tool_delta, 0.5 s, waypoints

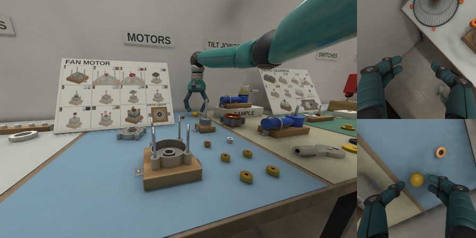R 90 121 617, -1 100 1, -96 -1 28, 48, tips 0 -33 145, 12 32 147, -12 32 147. L -708 -57 -202, -38 92 4, 50 17 85, 60, tips 0 39 145, 12 -38 147, -12 -38 147. Base. Head -42 16. Camera 163, 0 27 96, 100 0 0

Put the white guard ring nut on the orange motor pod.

R501500519500500500499t500502500i500498500m500498500 L500500500500500500501t500500500i500500500m500500500 B500500500
